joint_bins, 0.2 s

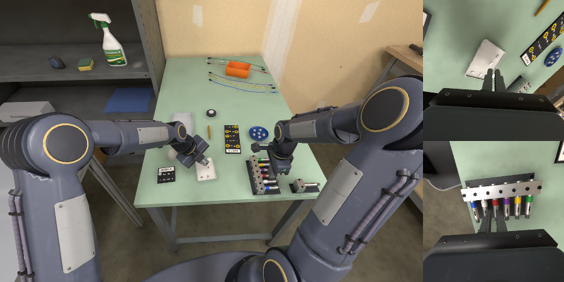R joints 4 18 -17 115 -20 43 -84, 377 -338 52, -1 1 -100, 98 -21 -1, 10. L joints -24 50 4 89 2 34 50, 489 -105 57, 7 -45 -89, 41 -80 43, 4. Torso joints 475. Base. Camera 50 -22 668, 65 -17 -74, -25 -97 0

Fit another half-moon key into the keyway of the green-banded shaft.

127 127 130 114 144 153 140 23 149 130 149 127 129 129 94 14 128 128 128 128
